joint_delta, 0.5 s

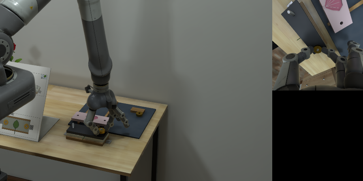R joints 13 53 -6 120 36 10 -33, 452 -137 822, 0 0 -100, 90 -43 0, 23, tips 0 -24 176, 30 103 173, 0 22 178, -30 100 174. Torso joints 899. Camera -827 -979 1801, 78 42 -47, 48 -88 2

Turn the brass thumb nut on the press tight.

R408515402501766570892485t500510497i500496502m500487495r500495502
